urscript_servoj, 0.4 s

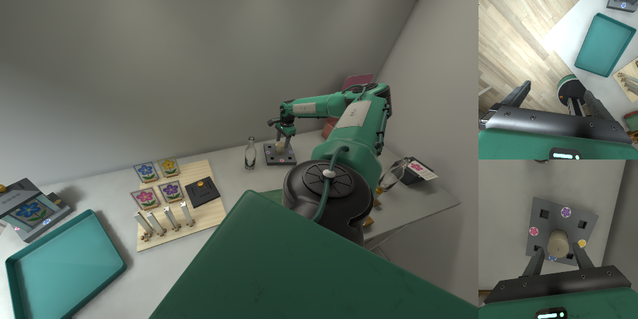R joints 82 96 -113 68 -76 62 -92, 316 -840 101, 0 0 -100, 87 -50 0, 58. L joints 124 56 -110 92 109 -98 34, 591 382 463, 0 0 -100, 0 -100 0, 110. Torso joints 726. Base. Head -57 44. Camera 99 -70 721, 39 -60 -70, -84 -55 0
servoj([1.4263, 1.6773, -1.9714, 1.1868, -1.3319, 1.0754, -1.5995]) # right
rq_move(120) # right
servoj([2.1599, 0.9773, -1.9180, 1.5996, 1.8957, -1.7114, 0.5894]) # left
rq_move(0) # left
set_torso([0.726])
set_base([0.000, 0.000, 0.0000])
set_head([-0.9927, 0.7753])

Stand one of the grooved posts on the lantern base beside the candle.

servoj([1.5768, 1.7829, -1.8134, 1.3279, -1.5140, 1.3402, -1.4989]) # right
rq_move(171) # right
servoj([2.1582, 0.9775, -1.9186, 1.5998, 1.8948, -1.7095, 0.5892]) # left
set_torso([0.727])
set_base([0.000, 0.000, -0.0001])
